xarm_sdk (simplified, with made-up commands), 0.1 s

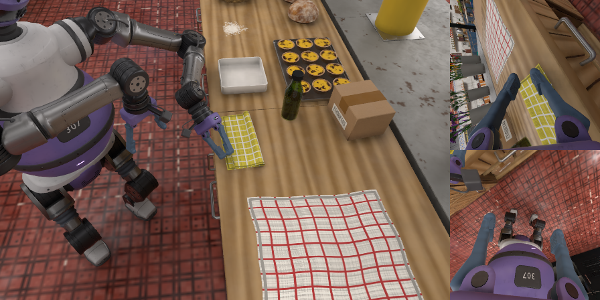R 436 88 174, 0 0 -100, 0 -100 0, 100. L 584 254 57, 81 -15 -57, -59 -28 -76, 20. Camera 986 -233 871, -39 48 -79, 77 64 0
right.set_servo_cartesian([436.1, 87.7, 174.0, -180.0, -0.1, 0.0])
right.set_gripper_position(850)
left.set_servo_cartesian([584.3, 254.5, 56.8, -126.7, -18.0, -87.3])
left.set_gripper_position(174)

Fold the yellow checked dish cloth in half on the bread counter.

right.set_servo_cartesian([436.5, 87.7, 173.7, -180.0, 0.0, 0.0])
left.set_servo_cartesian([580.1, 258.8, 67.3, -129.4, -15.5, -90.5])
